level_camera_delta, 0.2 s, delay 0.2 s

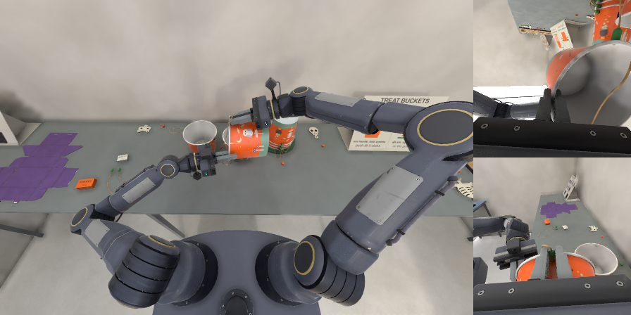R -10 396 443, -95 32 0, 0 0 100, 11. L -13 492 362, 97 4 25, -25 -1 97, 4. Base. Head 0 54. Camera 776, 0 81 58, 100 0 0

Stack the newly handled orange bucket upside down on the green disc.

R500500500500500500489 L500500500500500500532 B500500500 E500500
